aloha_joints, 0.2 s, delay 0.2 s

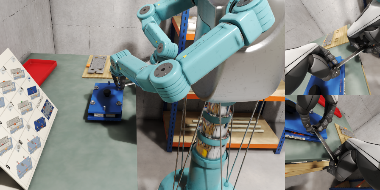R joints 66 16 -109 117 35 -113 148, 331 -93 49, 0 0 -100, 74 -67 0, 0, tips 17 40 106, 19 50 107, 6 45 63. L joints 58 25 -80 91 72 -39 -3, 429 -39 76, -13 -22 -97, -44 88 -14, 16, tips 15 -32 124, 24 -62 125, 7 -64 125. Torso joints 375. Base. Camera 399 1045 635, -5 -87 -49, -100 3 5
[1.017, 0.432, -1.399, 1.580, 1.252, -0.682, -0.050, 0.17, 0.015, -0.032, 0.124, 0.024, -0.062, 0.125, 0.007, -0.064, 0.125, 1.158, 0.285, -1.898, 2.034, 0.604, -1.968, 2.579, 0.00, 0.017, 0.040, 0.106, 0.019, 0.050, 0.107, 0.006, 0.045, 0.063, 0.375, 0.000, 0.000, 0.000]

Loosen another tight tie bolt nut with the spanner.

[1.026, 0.437, -1.417, 1.582, 1.257, -0.660, -0.048, 0.00, 0.016, -0.043, 0.121, 0.023, -0.056, 0.123, 0.006, -0.058, 0.123, 1.161, 0.285, -1.901, 2.033, 0.607, -1.964, 2.581, 0.00, 0.018, 0.047, 0.102, 0.020, 0.045, 0.103, 0.006, 0.045, 0.063, 0.375, 0.000, 0.000, 0.000]
